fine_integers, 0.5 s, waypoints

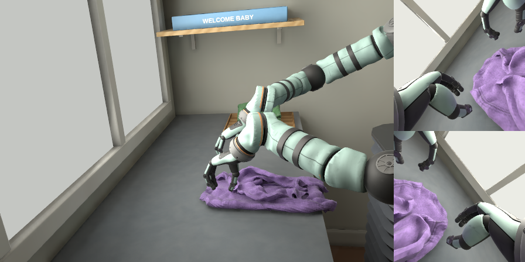R 594 -25 856, 8 2 -100, 97 24 9, 32, tips 12 17 105, 18 62 105, 3 61 106. L 594 162 856, 8 -2 -100, -97 24 -8, 31, tips 13 -18 104, 18 -62 105, 3 -61 105. Base. Camera 461 967 1290, 21 -92 -32, -98 -20 -9
59430,-2476,85646,19020,24317,1051,3195,1222,1705,10463,1771,6179,10543,349,6141,10563,59375,16197,85601,-19011,24373,-990,3125,1286,-1762,10403,1781,-6155,10518,345,-6139,10546,0,0,0

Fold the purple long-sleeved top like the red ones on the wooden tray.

60429,-1943,84970,19020,24304,1055,2970,1222,1805,10463,1771,5979,10543,349,6041,10563,60308,15460,84942,-18997,24362,-1002,2132,1286,-2262,10353,1781,-5855,10468,345,-5940,10496,-26,-5,0
